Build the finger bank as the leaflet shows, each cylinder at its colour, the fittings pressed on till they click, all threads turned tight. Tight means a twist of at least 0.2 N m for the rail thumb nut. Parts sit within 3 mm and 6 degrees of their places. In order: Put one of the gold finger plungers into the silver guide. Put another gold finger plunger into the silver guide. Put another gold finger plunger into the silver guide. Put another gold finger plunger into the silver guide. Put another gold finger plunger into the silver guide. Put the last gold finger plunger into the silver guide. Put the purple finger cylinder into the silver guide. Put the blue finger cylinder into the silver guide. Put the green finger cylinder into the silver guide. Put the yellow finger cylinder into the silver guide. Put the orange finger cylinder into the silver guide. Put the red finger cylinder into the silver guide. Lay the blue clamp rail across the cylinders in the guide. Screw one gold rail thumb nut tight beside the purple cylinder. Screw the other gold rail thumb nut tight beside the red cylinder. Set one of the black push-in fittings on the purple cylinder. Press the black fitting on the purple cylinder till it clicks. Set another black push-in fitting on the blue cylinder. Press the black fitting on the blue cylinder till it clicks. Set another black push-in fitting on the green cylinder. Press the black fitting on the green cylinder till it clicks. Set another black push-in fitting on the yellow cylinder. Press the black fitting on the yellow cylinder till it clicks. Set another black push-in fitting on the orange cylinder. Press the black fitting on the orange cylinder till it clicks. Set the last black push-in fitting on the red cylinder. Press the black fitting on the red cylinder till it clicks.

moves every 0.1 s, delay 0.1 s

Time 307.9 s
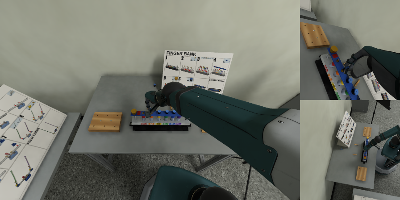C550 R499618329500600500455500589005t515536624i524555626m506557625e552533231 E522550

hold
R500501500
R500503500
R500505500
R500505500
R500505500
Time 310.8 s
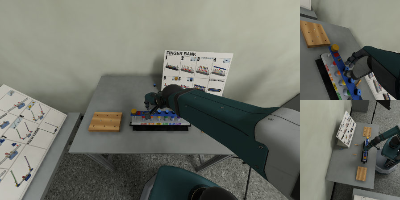C550 R499620329500600500455500589013t515533625i524560626m507562626e552533232 E522550

Rt500506500i500494500m500494500
Rt500500499i500494499m500498499
Rt501506498i499497499m499497499
Rt502518494i498494497m499493496
Rt503527489i497491495m499489494
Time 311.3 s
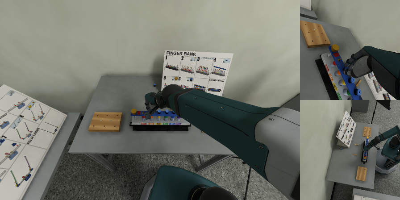C550 R499620329500600500455500589006t515535625i524555626m506558626e552533232 E522550

Rt503521492i498491496m500491495
Rm500489495
R500503500500500500500t502513495m500492496
R500505500t502514494
R500507500t502515494i498494498m499491496
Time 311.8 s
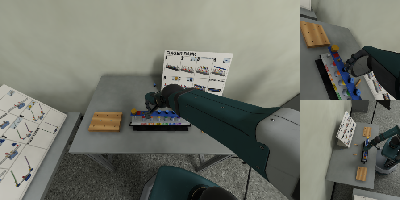C550 R499620329500600500455500589000t515544622i524552624m507557625e552533232 E522550

R500509500t502516493i498493497m499491495
R500511500t503517492m499490495
R500513500
R500514500t503519491i498492496
R500515500m499489494
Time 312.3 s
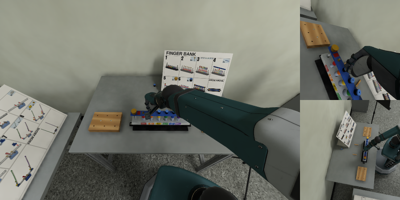C550 R499620330500600501455499589000t515544622i524551624m506557625e551533233 E522550

R500516500
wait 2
R500508500
R500501500
R500497500
R500496500t503520491
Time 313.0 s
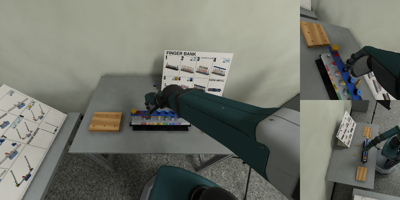C550 R499620329500600500455500589000t515544622i524551623m506557625e552533232 E522550

R500495500
hold
hold
hold
R500500500
hold
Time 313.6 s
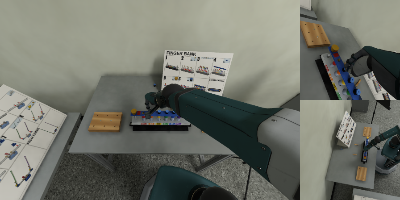C550 R499620329500600500455500589000t514544622i524551624m506557625e552533232 E522550

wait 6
Rt504519491i497492497
Rt503509495i499498499m500494497
Rt501493500i500509501m500504499
Rt501482502i501514501m500511500
Rt501481503i502515502m500512501
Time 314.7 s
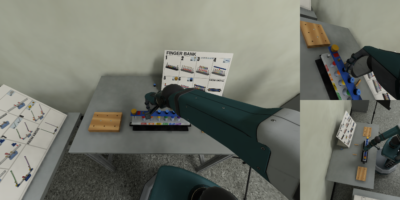C550 R499620329500600500455500589006t515538622i524559624m506561624e552533232 E522550

Rt500487502i500510501m500508501
hold
hold
hold
hold
R500498500
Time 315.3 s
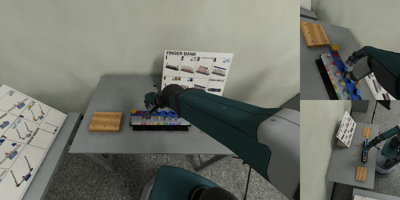C550 R499620329500600500455500589028t515526624i524568625m506569625e552533232 E522550

R500491500
R500484504
R502485516501501499500
R503492530501502499500
R503501542501503498500
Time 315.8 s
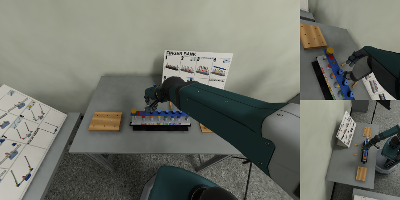C550 R500614336501600501457500590028t515526624i524568625m506569625e550533235 E522550

R504508548501503498500
R505513550501502498500
R506514551502502498500
R506515551502501498500
R506515550502501498500
